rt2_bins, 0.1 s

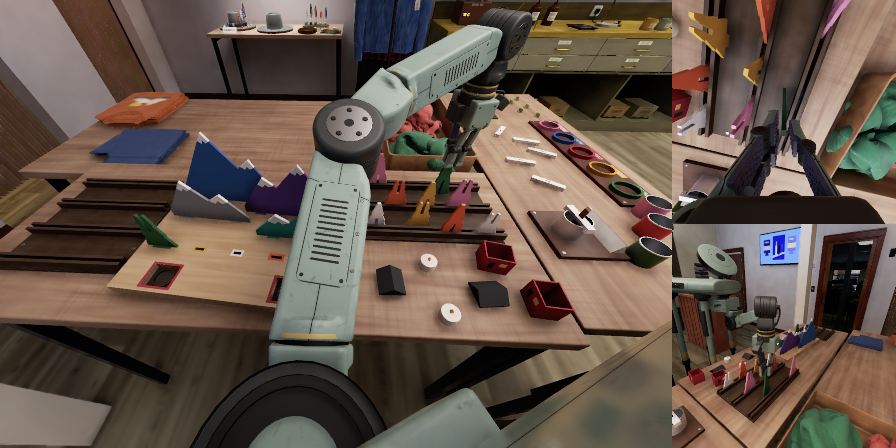R 610 -507 976, 0 0 -100, 99 -16 0, 13. Base. Camera 229 -31 1308, 63 -27 -73, -39 -92 0

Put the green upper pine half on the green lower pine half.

0 128 128 128 128 128 128 255 128 128 128
